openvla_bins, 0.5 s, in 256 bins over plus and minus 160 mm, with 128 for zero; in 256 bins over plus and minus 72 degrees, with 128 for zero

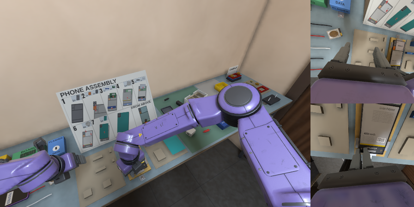R -90 282 612, -1 74 67, 71 -47 53, 10. L -310 230 554, -8 33 94, 89 -40 22, 70. Base. Camera 1450, 0 -75 -66

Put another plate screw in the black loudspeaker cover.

139 104 137 128 133 133 27 128 128 128 128 128 128 189 128 128 128
